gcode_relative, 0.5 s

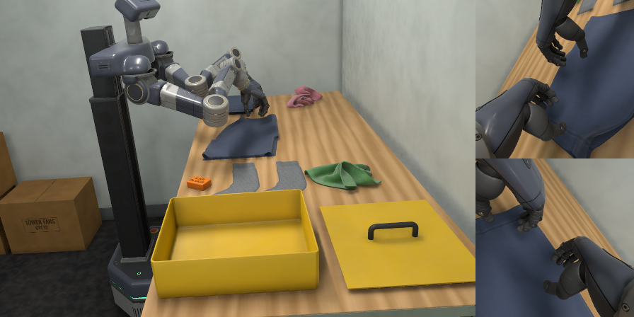R 493 19 102, -8 -1 -100, 93 37 -8, 40, tips 15 19 124, 21 74 125, 4 74 125, -12 75 121, -28 77 109. L 476 151 103, -6 4 -100, -77 63 7, 40, tips 15 -19 124, 21 -74 125, 4 -74 126, -13 -75 122, -28 -77 109. Base. Camera 483 -1810 639, -4 93 -38, 100 1 -8

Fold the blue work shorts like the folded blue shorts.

T1 G91 G1 X26.7 Y68.7 Z-4.0 A0.8 B-1.5 C15.6 S40.1
T1 M100 (middle) 0.0 1.1 0.0
T2 G91 G1 X-14.0 Y23.3 Z-4.2 A-1.1 B-1.0 C-10.3 S41.0
T2 M100 (index) -0.1 -1.0 -0.5
